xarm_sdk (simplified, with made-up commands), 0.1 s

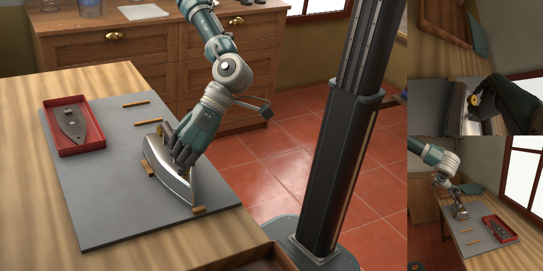R 519 18 95, 20 -31 -93, 84 55 0, 11, tips 14 29 125, 15 67 126, 7 44 74, -10 40 66, -21 39 59. Base. Camera 946 622 669, -51 -66 -55, -81 59 5
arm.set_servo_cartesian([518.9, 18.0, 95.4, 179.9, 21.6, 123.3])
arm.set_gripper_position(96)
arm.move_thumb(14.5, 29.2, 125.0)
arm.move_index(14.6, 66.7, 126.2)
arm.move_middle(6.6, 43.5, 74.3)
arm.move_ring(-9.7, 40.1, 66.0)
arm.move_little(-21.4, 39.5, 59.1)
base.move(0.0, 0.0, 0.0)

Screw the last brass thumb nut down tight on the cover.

arm.set_servo_cartesian([518.8, 17.1, 94.8, 180.0, 21.6, 123.3])
arm.set_gripper_position(0)
arm.move_thumb(17.5, 53.2, 115.0)
arm.move_index(19.6, 38.7, 115.2)
arm.move_middle(6.6, 43.5, 71.3)
arm.move_ring(-9.7, 40.1, 63.0)
arm.move_little(-21.4, 39.5, 57.1)
base.move(-0.1, 0.1, 0.0)
